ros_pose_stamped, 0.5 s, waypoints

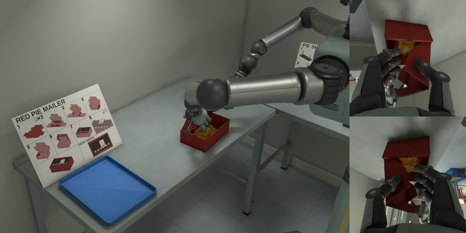R 561 -105 143, 24 55 -80, -97 18 -17, 31, tips 0 -25 145, 23 23 147, 0 23 147, -23 23 147. L 567 125 143, 22 -56 -80, 98 15 17, 31, tips 0 25 145, 23 -24 147, 0 -24 147, -23 -24 146. Base. Camera -133 1375 1051, 47 -71 -52, -83 -56 2
right_pose: {position: {x: 0.5614, y: -0.1049, z: 0.1429}, orientation: {x: -0.626, y: 0.713, z: 0.135, w: 0.286}}
right_gripper: {position: 0.0306}
right_thumb: {thumb_x: 0.0000, thumb_y: -0.0250, thumb_z: 0.1449}
right_index: {index_x: 0.0230, index_y: 0.0232, index_z: 0.1469}
right_middle: {middle_x: 0.0000, middle_y: 0.0232, middle_z: 0.1467}
right_ring: {ring_x: -0.0230, ring_y: 0.0233, ring_z: 0.1468}
left_pose: {position: {x: 0.5671, y: 0.1250, z: 0.1426}, orientation: {x: 0.637, y: 0.702, z: -0.141, w: 0.285}}
left_gripper: {position: 0.0312}
left_thumb: {thumb_x: 0.0000, thumb_y: 0.0253, thumb_z: 0.1450}
left_index: {index_x: 0.0230, index_y: -0.0236, index_z: 0.1467}
left_middle: {middle_x: 0.0000, middle_y: -0.0236, middle_z: 0.1467}
left_ring: {ring_x: -0.0230, ring_y: -0.0236, ring_z: 0.1464}
base: {forward: 0.0000, left: 0.0000, turn_left: 0.000}

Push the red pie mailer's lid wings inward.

right_pose: {position: {x: 0.5482, y: -0.0889, z: 0.1293}, orientation: {x: -0.627, y: 0.712, z: 0.136, w: 0.286}}
right_gripper: {position: 0.0314}
right_thumb: {thumb_x: 0.0000, thumb_y: -0.0259, thumb_z: 0.1450}
right_index: {index_x: 0.0230, index_y: 0.0233, index_z: 0.1468}
right_ring: {ring_x: -0.0230, ring_y: 0.0239, ring_z: 0.1468}
left_pose: {position: {x: 0.5534, y: 0.1091, z: 0.1278}, orientation: {x: 0.638, y: 0.701, z: -0.142, w: 0.285}}
left_thumb: {thumb_x: 0.0000, thumb_y: 0.0252, thumb_z: 0.1442}
left_index: {index_x: 0.0230, index_y: -0.0240, index_z: 0.1467}
left_ring: {ring_x: -0.0230, ring_y: -0.0241, ring_z: 0.1466}
base: {forward: 0.0000, left: 0.0001, turn_left: 0.000}
